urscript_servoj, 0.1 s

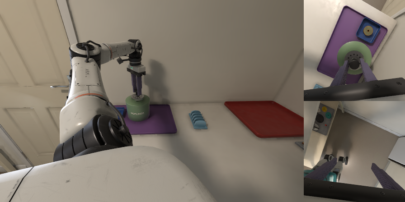R joints -11 136 37 90 -43 105 -153, 372 -334 401, 0 0 -100, 0 -100 0, 128. L joints 34 110 -46 57 -71 91 -25, 204 766 183, 0 0 -100, -36 93 0, 42. Torso joints 360. Base. Head 73 30. Camera 96 87 514, 25 83 -50, 96 -28 0
servoj([-0.1974, 2.3660, 0.6528, 1.5688, -0.7592, 1.8364, -2.6771]) # right
rq_move(0) # right
servoj([0.5870, 1.9223, -0.7948, 0.9886, -1.2311, 1.5874, -0.4409]) # left
rq_move(171) # left
set_torso([0.360])
set_base([0.000, 0.000, 0.0000])
set_head([1.2820, 0.5273])

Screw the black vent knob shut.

servoj([0.5408, 1.9378, -0.7940, 0.9882, -1.1887, 1.5658, 0.0307]) # left
set_base([0.000, 0.000, -0.0001])
